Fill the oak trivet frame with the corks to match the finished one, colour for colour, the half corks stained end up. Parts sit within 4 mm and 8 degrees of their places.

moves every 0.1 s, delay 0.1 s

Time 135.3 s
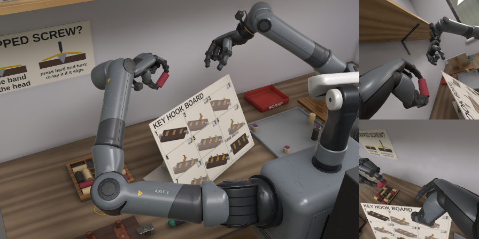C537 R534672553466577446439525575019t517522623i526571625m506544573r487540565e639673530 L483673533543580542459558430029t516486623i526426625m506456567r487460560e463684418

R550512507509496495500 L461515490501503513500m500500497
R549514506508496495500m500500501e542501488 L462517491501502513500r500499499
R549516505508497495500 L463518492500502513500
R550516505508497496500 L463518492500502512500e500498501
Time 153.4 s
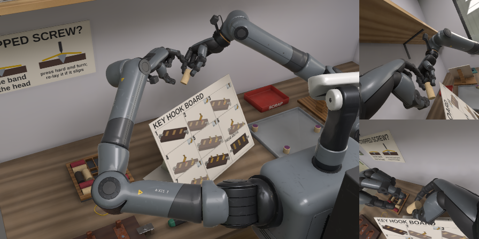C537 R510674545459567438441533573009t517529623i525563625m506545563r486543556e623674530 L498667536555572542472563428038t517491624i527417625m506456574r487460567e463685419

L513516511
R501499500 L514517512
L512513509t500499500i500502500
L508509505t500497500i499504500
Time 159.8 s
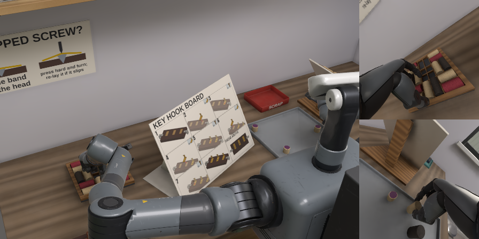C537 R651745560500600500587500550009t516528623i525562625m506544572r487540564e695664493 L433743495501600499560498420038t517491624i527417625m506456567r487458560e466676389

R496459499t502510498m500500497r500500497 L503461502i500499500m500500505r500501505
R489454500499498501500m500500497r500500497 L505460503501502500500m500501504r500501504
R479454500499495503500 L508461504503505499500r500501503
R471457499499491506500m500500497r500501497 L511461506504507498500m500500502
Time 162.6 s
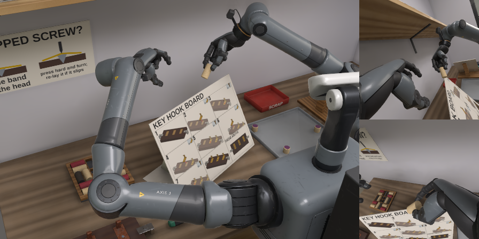C537 R523671550458571443452536580009t517528623i525562625m506545564r486543556e632672531 L490664531551576541477558422039t517491624i527416625m506456575r487460566e463680413

R465504491499489508500 L519503513506508498500e501511518
R476506491499493505500 L516505510504504499500
R485506491 L512506507
R493504494500500501500 L507504503
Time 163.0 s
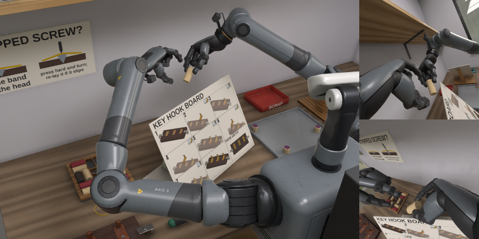C537 R511673546460567437440533573009t517528623i525562625m506545564r486543556e623674530 L497666536555572542472563428039t517491624i527416625m506456575r487460566e463683418

hold
L500500500
hold
L501501501
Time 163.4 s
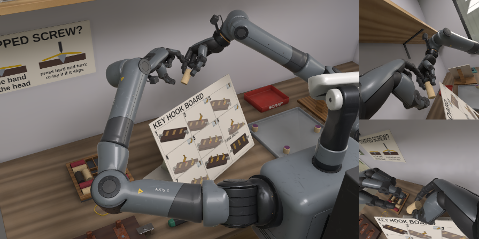C537 R510673545460567437440533573009t517528623i525562625m506545564r486543556e623675530 L498667536555572542472563427039t517491624i527416625m506456575r487460566e463683418

L507507505
L514513510
L515516511
L512513509t500499500i500503500
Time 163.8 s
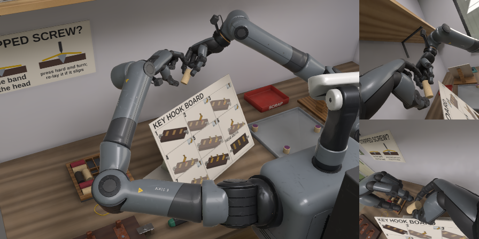C537 R510673545460567437440533573009t517528623i525562625m506545564r486543556e623675530 L502671540555572542472563428039t517491624i527416625m506456575r487460566e463685421

L507509505t500497500i499505500
L503504502
Lt500497500i499505500
Lt500497500i499505500
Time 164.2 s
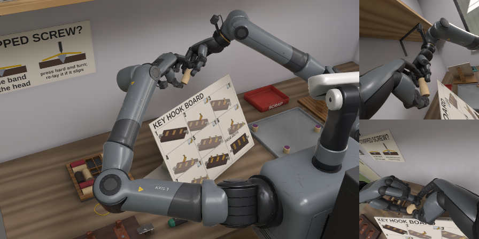C537 R510673545460567437440533573009t517528623i525562625m506545564r486543556e623675530 L504674541555572542472563427034t517489624i526421625m506456575r487460566e463686422

Li499505500
Rt502507499i499493498 Lt500497500i500499500
R499498500t501502500i500498500 L500499499t500496500i500499500
R499497499t500499500i500501500 L499498499t500496500
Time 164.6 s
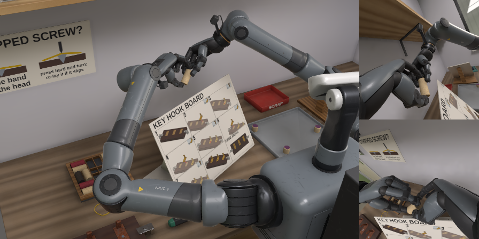C537 R510674545460567437440533573010t517528623i525563625m506545564r486543556e623675530 L504674541555572542472563427030t517486624i526423625m506456575r487460566e463686422

R499497499i500501500 L498497498t500499500i500503500
R501496500t500498500i500502500 L497496498t501496499i500507499m500500499r500500499
R507494505501499500500t500498500i500502500 L493494496t501492499i499511498m500500497r500500497
R516492509502498500500t500495500i500506500m500500502r500499502 L488492493499499500500t501490499i499511498
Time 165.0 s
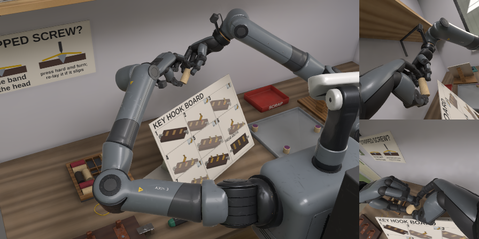C537 R511672546460567437440532573014t516526623i525566625m506545564r486543556e623674530 L502672540555572542472563427028t517485623i526424625m506456574r487460565e463686421

R529493510505494501500t500496500m500499505r500499505 L481493491496495501500t501488499m500500497r500500497e498487487
R540497509508489501500m500498507r500498506 L476497489494491502500m500500497r500500497e498481480
R548501507509486501500m500499507r500498506 L473503487493489503500m500500497r500500497
R552505505510485501500i500501500m500500506r500499505 L470510484491488503500m500500497r500500497
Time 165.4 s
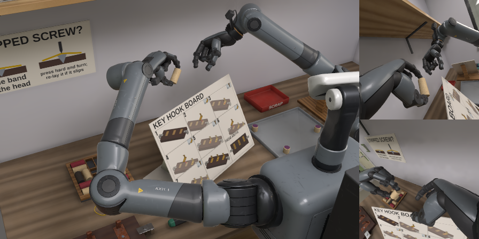C537 R527670550468573440430524567019t516522623i526571625m506543571r487540563e633676531 L492671535548577542480557420028t516484624i526424625m506456570r487460561e463680413

R553508503511485500500r500500504e539507498 L468515483491488503500
R553511501510484500500e540507495 L468519481491488504500m500500497r500499497
R553512500510484501500 L469521481491488504500
R553514500510485501500 L470522482491487503500m500500497
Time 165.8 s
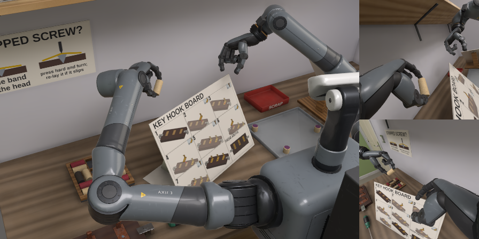C537 R550675551479582446416513552020t516522623i526571625m506544574r487540566e651680529 L478679527537584539493544411028t516484624i526424625m506456566r487459558e464673401

R553515500510486500500 L470524483491487503500m500500497r500499499
R552516499510485500500 L470525485491488504500
R551518498510485500500 L470524487491488504500
R551519498509486500500 L470524490491488504500
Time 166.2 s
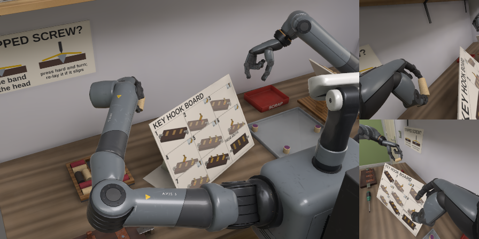C537 R573682551488589457406505535020t516522623i526571625m506544574r487540567e668684523 L464690520526591533509532406028t516484624i526424625m506456564r487458557e466669394

R551520498509486500500 L471523493492487504500
R551521498509485500500 L472522496492487503500
R551522498509485501500e534500473 L473522499491488503500
R550523497509486501500 L474522502491488504500
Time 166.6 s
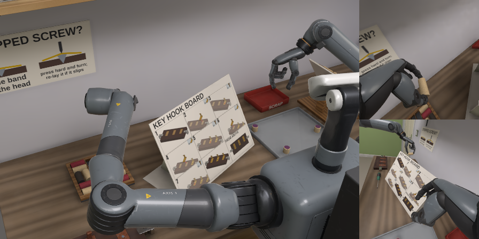C537 R593690551495594467402501518020t516522623i526571625m506544574r487540567e679686515 L453699518518595527523522405028t516484624i526424625m506456564r487458557e466669393

R549525497509487500500 L474521505491487504500
R548527496509486500500 L475522507491487504500
R547529497509486500500 L476524509492488504500
R546531497509487500500 L476527511492488504500
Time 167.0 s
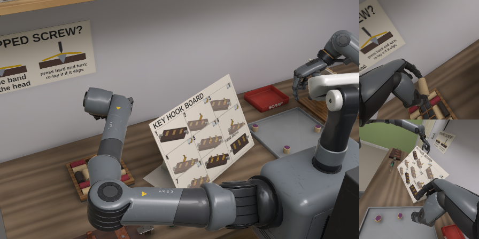C537 R614702550498598480400498498020t516522623i526571625m506544574r487540567e692685502 L441709519509598516540511409028t516484624i526424625m506456564r487458557e464674400

R545533496508487500500 L477530511492487504500e497515525
R543536496508487500500 L478534510492488504500e498515524
R540540497508488500500e509532477 L481538507493490503500e500515521
R536542497507490500500e506530479 L485541504494492502500e499515515
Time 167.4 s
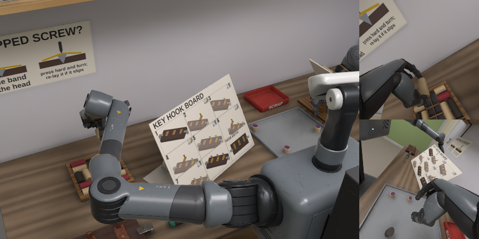C537 R633716549500600493402498478020t516522623i526571625m506544574r487540567e700692491 L431723523502600504555503417028t516484624i526424625m506456564r487458557e462681410

R528542498505493500500 L490539501497495502500
R519538499503496500500 L494534499499498501500
R511531499 L497526499t503489499m500499500r500499500
R505522499 L498518500
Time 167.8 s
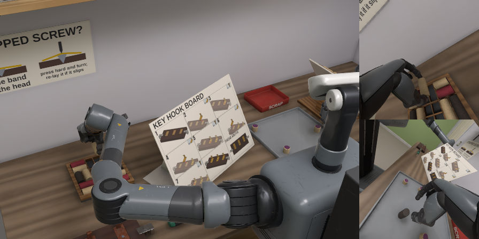C537 R644735549499600500405499469020t516522623i526571625m506544574r487540567e702704482 L427739523500600500560500420028t516484624i526424625m506456563r487458557e463688415

R502512500500500499500 L499509500
hold
hold
hold
hold
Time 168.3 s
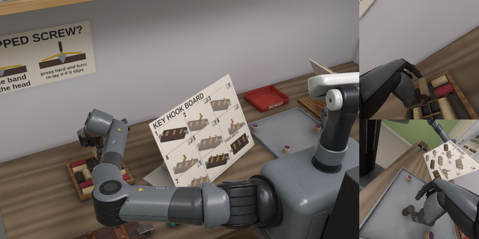C537 R644738549500600500405500469020t516522623i526571625m506544574r487540567e702705481 L427742523500600500560500420028t517484624i526424625m506455564r486457557e463689415

hold
R499500500
hold
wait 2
R500510500 L500509500499501500500
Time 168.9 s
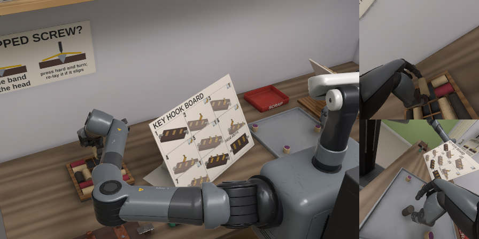C537 R644738549500600500405500469020t516522623i526571625m506544574r487540567e702705481 L427742523500600500560500420028t517484624i526424625m506455564r486457557e463689415

R500520500 L500517501499502500500
R500522500 L499519501499502499500
R500518500t501502501i500497500 L499515500
R500511500t500504501i499495500 L500510500
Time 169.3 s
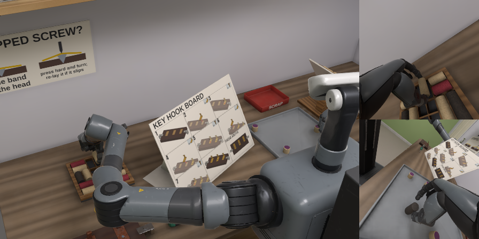C537 R644746549500600500405500469019t516522623i526571625m506544574r487540567e701708480 L426749523501600499558498419028t517484624i526424625m506455564r486457557e463692416

R500505499t500504500i499494500 L500506500t501492499i499508499
R500502500t500506500i499494500 L500503500t501497500i500503500
Rt500505500i499494500 L500503499t500501500i500499500
Rt500504500i499494500 Lt500501500i500499500
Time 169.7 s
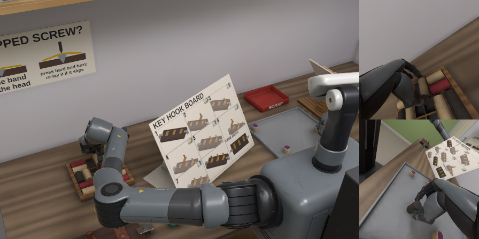C537 R644748549500600500405500469010t516527624i525564625m506544574r487540567e701708480 L427751523501600499558498419030t517485624i526423625m506455564r486457557e463693417

Rt501502499i500496499 L500499500t500502500i500498500
Rt501507498i499493497m500500498r500500498 L500492500t500502500i500498500
R500499500t501511497i499490496m500500497r500500497 L500484500t500505500i500495500m500500502r500501501
R500490499m500500497r500500497 L500474500i500495500m500501505r500501505
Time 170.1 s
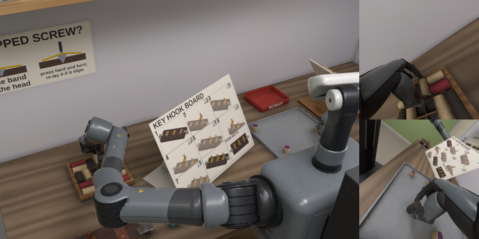C537 R644747549500600500405500469009t516528624i525562625m506544573r487540565e701708480 L426748523501600499559498419034t517488624i527420625m506455564r486457557e463692416

R500479499t502512497i499490497m500500497r500500497e502491502 L501467500m500502507r500502506
R499468500m500500497r500500497e502487505 L502461500m500501507r500502506
R496459501m500500497r500500497e501486508 L504459500500501500500m500500506r500501505
R487454501498502500500e499484513 L507459500501503499500
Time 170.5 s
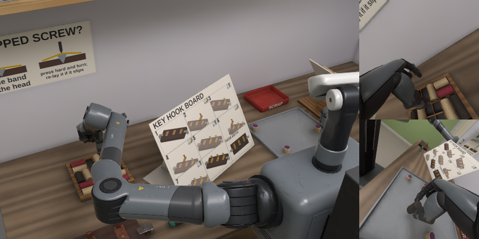C537 R643734549500600500405500469009t515528623i525562625m506544569r487540561e702704482 L428732523501600499558499419038t517491624i527417625m506457573r487460564e463686416

R478453502496505500500t503510498m500500497r500500497e496480519 L510459500503506499500r500500502
R470457503494508500500e494476522 L514461500505508498500
R463463503492511499500m500500497r500501498 L517462501507509497500
R457469504491513499500 L520466501508510497500
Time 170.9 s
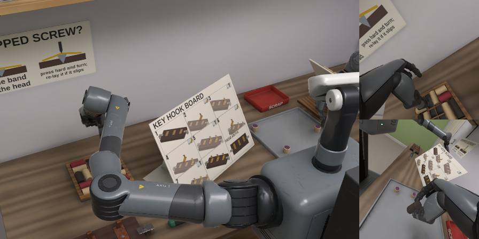C537 R633718549501600493402499478009t516528623i525562625m506544566r487540558e700697488 L433717524503600505551502414038t517491624i527417625m506456574r487460566e463681413

R454473504491514500500 L522469501508511496500e501487487
R452476504490514500500m500501498r500501499 L523473501508512496500
R451479504490514500500 L523474501508512497500
R450481504491514500500 L523477501508511496500
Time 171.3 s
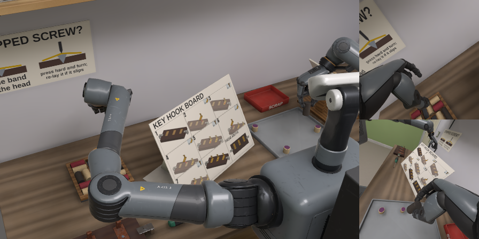C537 R610705550500597477400500501009t516528623i525562625m506545563r487542557e692685502 L444702525510598517534513407038t517491624i527417625m506456574r487460566e463676407

R449482504491514500500 L524478502508511496500
R449482503491514500500 L524477502508512496500
R449482503491514500500 L524477502509512496500
R450481503491514500500 L525477502509512496500
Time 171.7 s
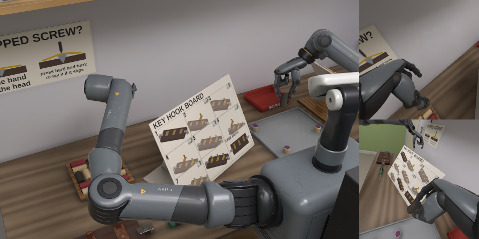C537 R591698551496594465402502518009t516528623i525562625m506545563r487542557e683686512 L453693526518595526520522405038t517491624i527417625m506456574r487460566e463674405

R449481502491514500500 L525477502508512497500
R449480502491514500500 L525476502508511497500
R450480501491514500500 L525476503508511496500
R450480501491514500500 L525476503508512496500
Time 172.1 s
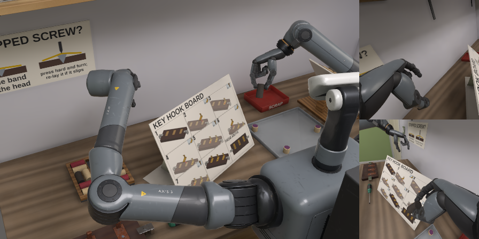C537 R567687552487587453409508540009t516528623i525562625m506545563r487542557e665685524 L466682528529589534503535406038t517491624i527417625m506456574r487460566e463674404

R450480501491514500500 L525476504508512496500
R450480500491514500500 L525476504508511497500e499503509
R450481499491514500500 L525477504509511497500e499503510
R450482498491514500500 L526478504509512496500e499506513
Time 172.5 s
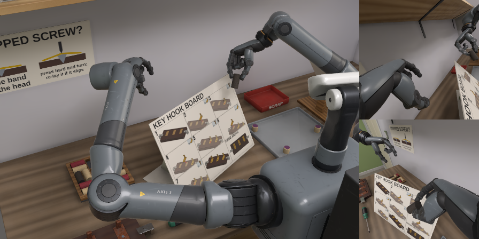C537 R546678551478580444419516556009t516528623i525562625m506545563r487542557e648681530 L477671530539583539489547412038t517491624i527417625m506456574r487460566e463676408

R449483498490514500500 L526482505508512496500
R448486497490514499500 L526486506508511496500
R449491495490514499500e463485500 L526491507508511497500
R453496492491514500500 L525496507508510497500
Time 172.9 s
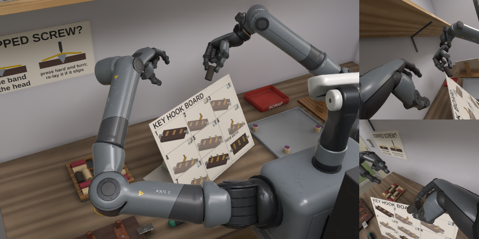C537 R524671550467571438432527568009t516528623i525562625m506545563r487542557e631674531 L489665533550576541477558421038t517491624i527417625m506456574r487460566e463681415

R461502491493512500500 L523501508507509497500
R472507490496507500500 L518505507
R482508491498503500500 L512507506501502499500
R492505494 L507505503
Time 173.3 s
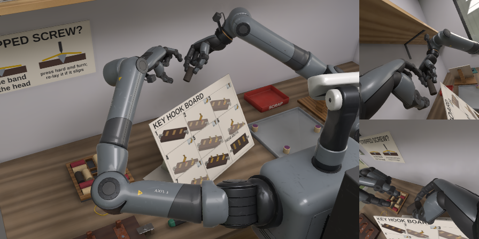C537 R511673546460567437440533573009t516528623i525562625m506545563r487542557e624673530 L497666536555572542472563427038t517491624i527417625m506456574r487460566e463685419

R498501497500501501500
R500500499
hold
L501501501
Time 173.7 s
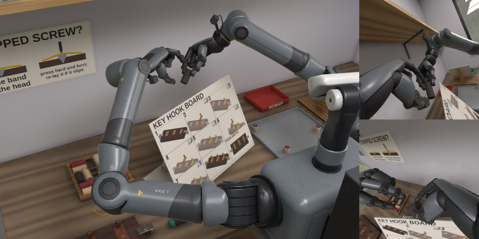C537 R510673545459566437441533574009t516528623i525562625m506545563r487542557e623674530 L498667536556572541472563428038t517491624i527417625m506456574r487460566e463685419

L507507506
R500500500 L513514510
L515516511499500500500
L512514509t500499500i500503500
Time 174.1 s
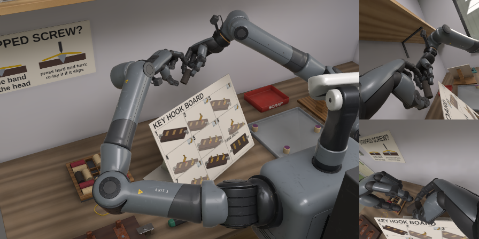C537 R510673545459567437440533573009t516528623i525562625m506545563r487542557e623674530 L501671539556572541472563427038t517491624i527417625m506456574r487460566e463687421

L508509505t500496500i499505500
L503504502
Li499505500
L500500500t500497500i499505500
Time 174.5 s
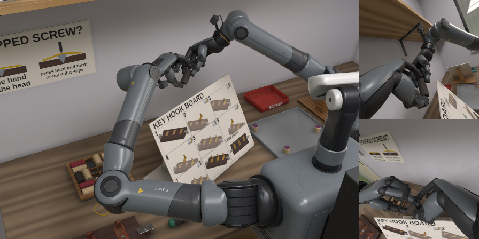C537 R510673545459567437440533573009t516528623i525562625m506545563r487542557e623674530 L504674541556572541472563427033t517488624i526421625m506456574r487460566e464688423

Li499505500
Rt502508498i499492497r500501500 Lt500497500i500499500
R500499500t501503499i500497499r500501500 Lt501500500i500502500
R499498499t500499500i500501500r500499500 L499498499t500496500i499506499
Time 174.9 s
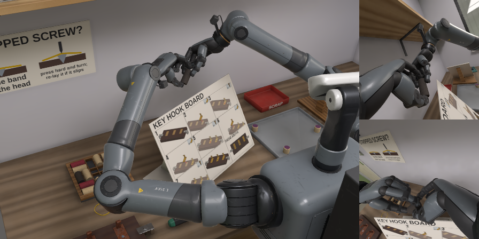C537 R510674545459567437440533573010t516528623i525563625m506545563r486543557e623674530 L504674541556572541472563427030t517486624i526423625m506456574r487460566e464688423

R499496499t500499500i500501500r500499500 L498497498t500492499i499511498m500500497r500500497
R500495501t500498500i500502500 L497496497t500490499i499511498
R506493505501499500500t500498500i500502500 L492494495500499501500t501490499m500500497r500500497e499494495
R514492508502498500500t500495500i500506500m500500502r500500502 L485492493499497501500t502489499i499511498m500500497r500500497e498491490
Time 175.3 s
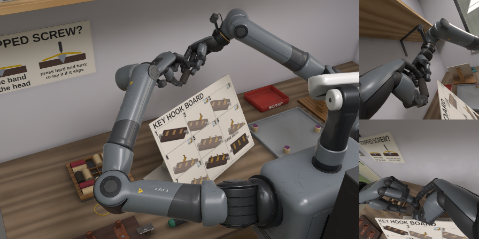C537 R511671546460567438440532573014t516525623i525565625m506545563r487542557e623673530 L502672540555573541472562427028t516485624i526426625m506456571r487460563e463687422

R525494509505495499500t501496500i501506500m500499506r500499505 L477494490495493502500m500500497r500500497e497486484
R534500508509491498500m500500506r500499505 L470498488492490503500m500500497r500500497e498482480
R540507506511489499500m500500506r500499506 L466506488491487504500
R543516503511488499500m500500506r500499505 L464514489490486504500m500500497r500499497
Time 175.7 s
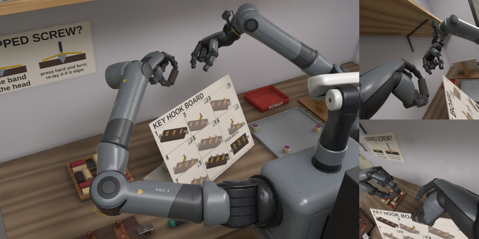C537 R524672549467575442432524570020t517522623i526571625m506545570r487541563e632674531 L489672535546579541481554418028t516485624i526426625m506456568r487460560e463680413

R543521501511488498500 L463521490490485504500
R542524500512488498500m500500503r500500502 L463525491490485504500t503489499m500500497
R542526498512488498500 L463528491490486504500m500499498r500499499
R542526497511488498500e539510492 L463528492490486504500
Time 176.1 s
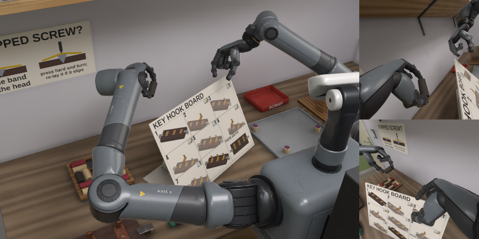C537 R543682550478585452421514560020t517521623i526571625m506544574r487540566e649681530 L473683531533587537498540408028t517486624i526426625m506456564r487459557e463676405

R541526497510488498500e539507489 L463528492490485504500
R541526496511488498500 L463528492490485504500
R542525495511488498500 L464527493490485504500
R542524495511488498500 L464526494490485505500
